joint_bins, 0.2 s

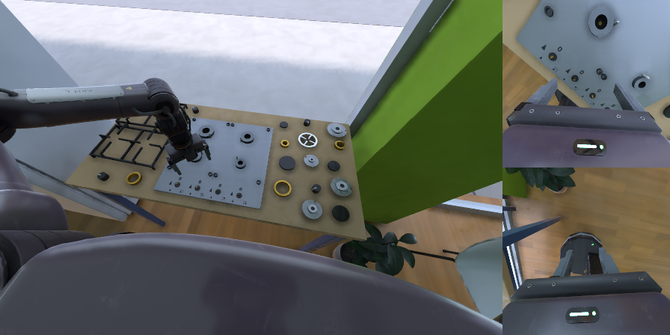R joints 58 146 -120 138 -38 -13 -37, 40 -428 945, -1 0 -100, -96 -27 1, 49. L joints 102 60 -118 109 -71 0 1, 432 286 986, 0 0 -100, 68 -73 0, 110. Torso joints 836. Base. Head 10 58. Camera 119 10 1532, 52 9 -85, 17 -98 0

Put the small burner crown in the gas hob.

128 128 128 128 128 128 128 113 128 128 128 128 128 128 128 255 128 163 156 137 128 128
